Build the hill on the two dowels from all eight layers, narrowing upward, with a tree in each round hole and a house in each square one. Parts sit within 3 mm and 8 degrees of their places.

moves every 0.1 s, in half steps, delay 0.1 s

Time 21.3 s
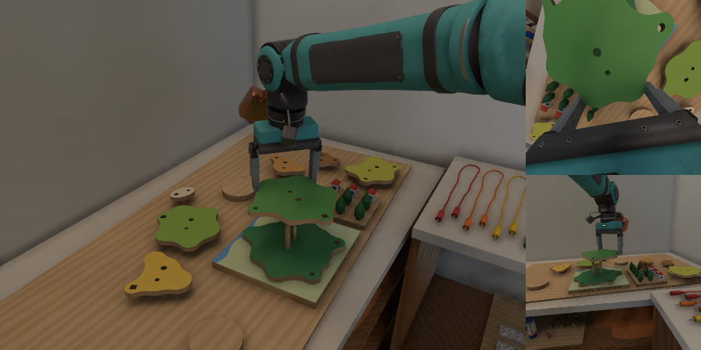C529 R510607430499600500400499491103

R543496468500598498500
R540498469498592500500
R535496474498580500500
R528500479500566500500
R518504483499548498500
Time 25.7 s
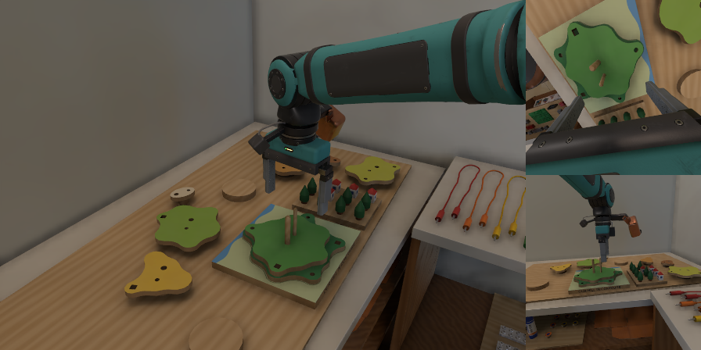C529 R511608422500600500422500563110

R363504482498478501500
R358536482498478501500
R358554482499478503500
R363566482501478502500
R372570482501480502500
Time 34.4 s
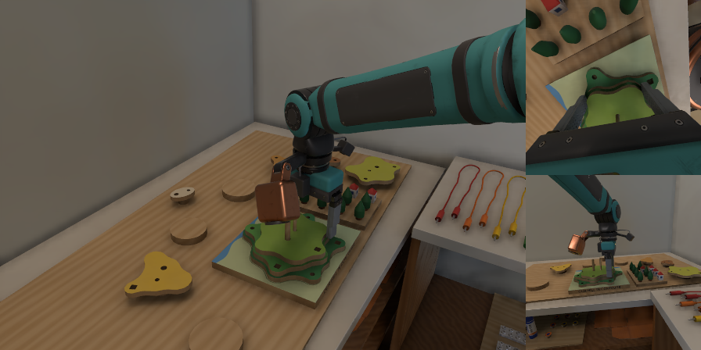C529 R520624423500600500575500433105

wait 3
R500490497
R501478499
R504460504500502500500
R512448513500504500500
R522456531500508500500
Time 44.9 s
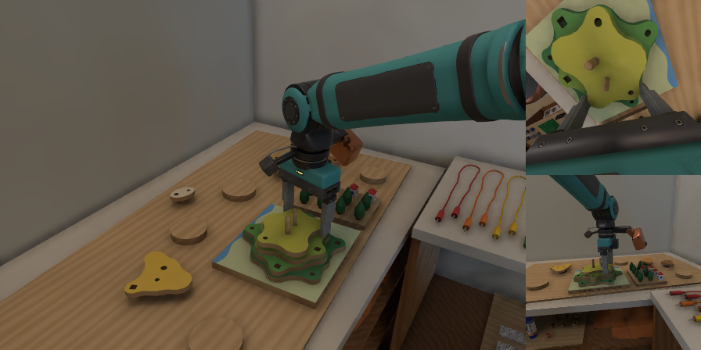C529 R519622421500600500433500575085

hold
hold
R501498499500500500511
hold
hold
hold
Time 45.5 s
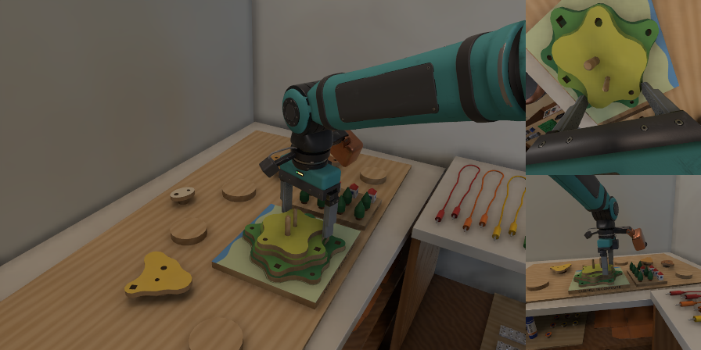C529 R519622421500600500433500575096

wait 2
R499488499
R499478499
R491470495501502499500
R484470488501508499500
R463480478500518500500
R442488469500528500500
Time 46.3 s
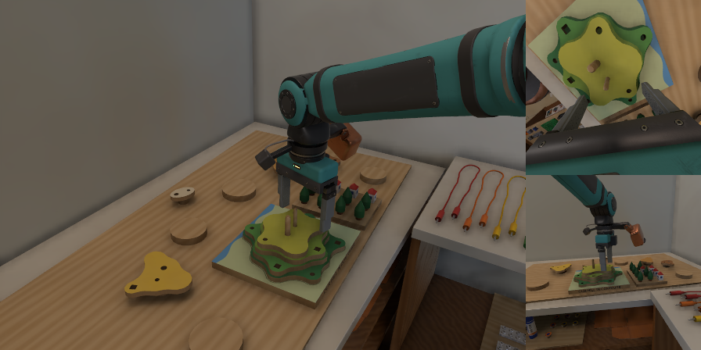C529 R517617420500600500435500576096

R415496459500538500500
R394498449500548500503
R377500439499556502500
R371502436499560502500
R366508432499562502500
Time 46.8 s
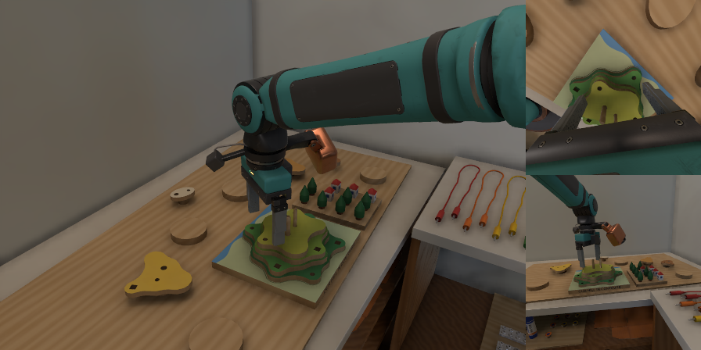C529 R493617409500600500469500595099

R366514435500562500500
R369520435500560500500
R375524438498558502500
R392524446498550502500
R412524456498542502500
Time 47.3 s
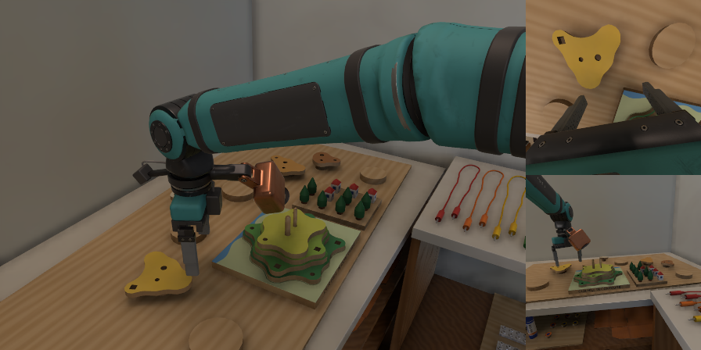C529 R465621395500600500513500599099

R439516470500528502500
R462510481500518502500
R483502488
R495500495498504501500
hold
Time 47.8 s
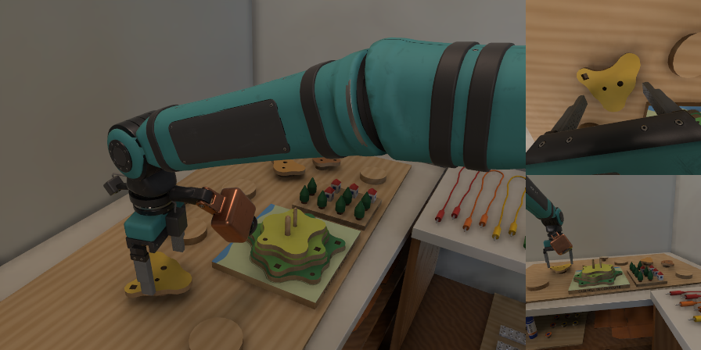C529 R456624391500600500527500596099

hold
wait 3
R504496501
hold
hold
hold
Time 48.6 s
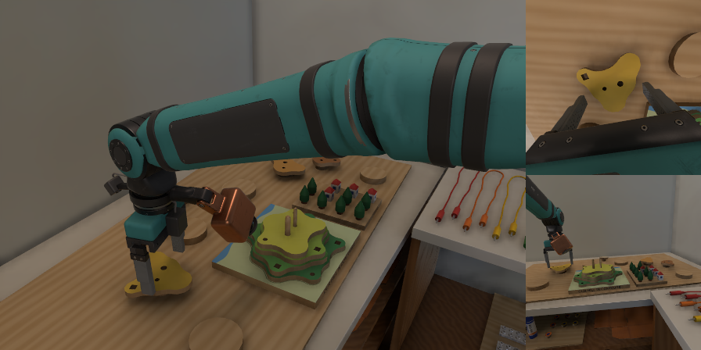C529 R456624391500600500528500596099

R502506499
R502514499
R502520499
R502518499
R502514499
R502508499
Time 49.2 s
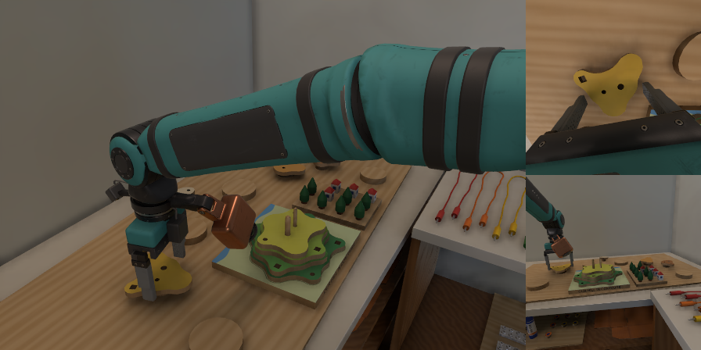C529 R456628391500600500528500596099

R502504501
hold
R502498499500500500460
R502496499500500500460
R502496499500500500460
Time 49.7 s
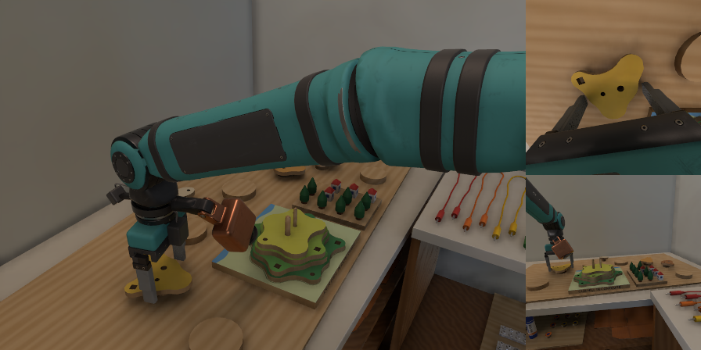C529 R456629391500600500528500596087

R502496499501500502490
R502498499501500502490
R502498499500500500490
hold
R502496499500500500500
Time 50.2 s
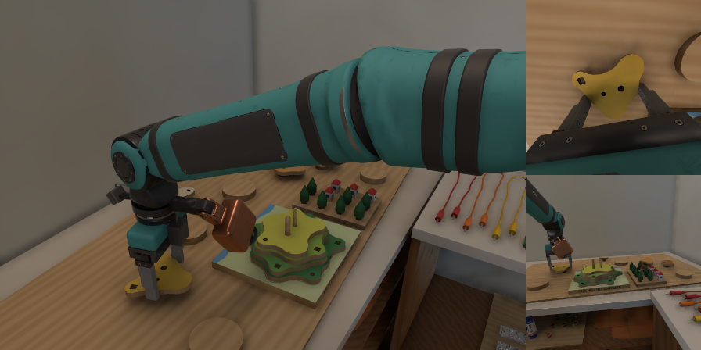C529 R456629391500600500528500596084

hold
hold
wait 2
R502488499
R502474499
R506448500500494500500
